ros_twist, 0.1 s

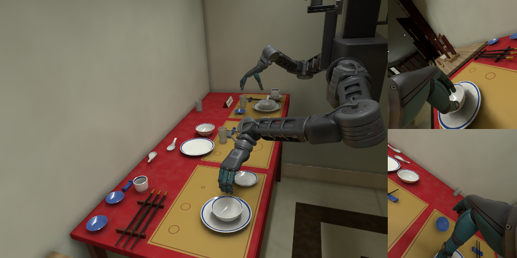R 469 -222 937, 0 0 -100, 100 0 0, 96, tips 15 -12 123, 21 106 124, 4 106 125, -13 107 122. L 398 584 846, 8 28 -96, -23 -93 -29, 22, tips 15 -28 124, 20 -66 125, 4 -65 125, -13 -66 122. Base. Camera 171 1278 1435, 38 -81 -44, -92 -38 -11

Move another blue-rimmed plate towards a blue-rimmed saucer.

right_twist: {linear: {x: 0.000, y: 0.000, z: 0.000}, angular: {x: 0.00, y: 0.00, z: 0.00}}
right_gripper: {position: 0.096}
right_thumb: {thumb_x: 0.000, thumb_y: 0.000, thumb_z: 0.000}
right_index: {index_x: 0.000, index_y: 0.000, index_z: 0.000}
right_middle: {middle_x: 0.000, middle_y: 0.000, middle_z: 0.000}
right_ring: {ring_x: 0.000, ring_y: 0.000, ring_z: 0.000}
left_twist: {linear: {x: 0.144, y: -0.138, z: 0.027}, angular: {x: -0.60, y: 0.10, z: 0.15}}
left_gripper: {position: 0.023}
left_thumb: {thumb_x: 0.000, thumb_y: 0.000, thumb_z: 0.000}
left_index: {index_x: 0.000, index_y: 0.000, index_z: 0.000}
left_middle: {middle_x: 0.000, middle_y: 0.000, middle_z: 0.000}
left_ring: {ring_x: 0.000, ring_y: 0.000, ring_z: 0.000}
cmd_vel: {linear: {x: 0.000, y: 0.000}, angular: {z: 0.00}}
